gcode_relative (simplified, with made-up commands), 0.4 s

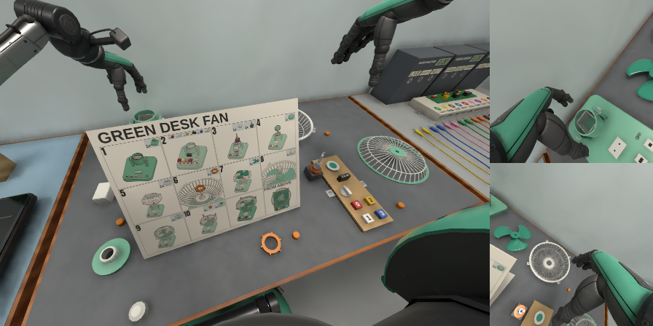R 457 -382 324, 0 0 -100, 100 0 0, 96, tips 15 -12 123, 21 106 124, 4 106 125, -13 107 122, -28 104 102. L 703 129 189, -1 1 -100, -94 34 2, 86, tips 15 4 124, 24 -97 126, 6 -98 125, -10 -41 66, -21 -39 60. Base. Camera 143 -25 471, 61 -23 -76, -30 -95 5

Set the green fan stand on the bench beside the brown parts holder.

T2 G91 G1 X12.1 Y1.4 Z-44.5 A-0.1 B0.0 C-3.1 S86.2
